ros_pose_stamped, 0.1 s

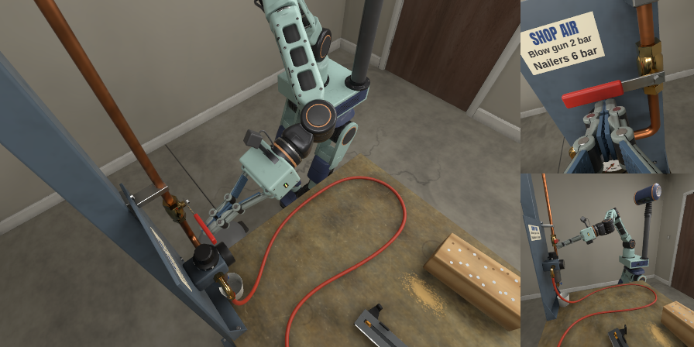R 656 402 348, 94 0 -34, 0 -100 0, 0. Camera 705 689 851, -30 -52 -80, -80 60 -9
pose: {position: {x: 0.6564, y: 0.4021, z: 0.3477}, orientation: {x: -0.820, y: -0.002, z: -0.572, w: 0.001}}
gripper: {position: 0.0000}

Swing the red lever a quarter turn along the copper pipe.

pose: {position: {x: 0.6655, y: 0.4034, z: 0.3711}, orientation: {x: -0.819, y: -0.003, z: -0.573, w: 0.003}}
